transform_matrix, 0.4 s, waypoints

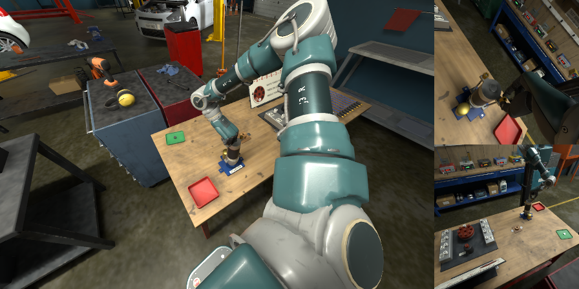R 413 -346 1067, -1 0 -100, -94 -35 1, 2, tips 15 35 124, 16 57 126, 7 45 63, -10 43 56, -22 41 51. Base. Head -38 50. Camera 115 -52 1552, 50 -39 -77, -62 -79 0
matrix: 0.348 -0.937 -0.011 0.413 -0.937 -0.348 0.004 -0.346 -0.008 0.009 -1.000 1.067; gripper: 0.002; thumb: 0.015 0.035 0.124; index: 0.016 0.057 0.126; middle: 0.007 0.045 0.063; ring: -0.010 0.043 0.056; little: -0.022 0.041 0.051
base: 0.000 0.000 0.000
head: -0.664 0.874

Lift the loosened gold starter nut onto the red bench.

matrix: 0.512 -0.859 -0.007 0.413 -0.859 -0.512 -0.001 -0.347 -0.003 0.006 -1.000 1.074; gripper: 0.000; thumb: 0.016 0.048 0.120; index: 0.019 0.042 0.120; little: -0.021 0.041 0.051
head: -0.661 0.873
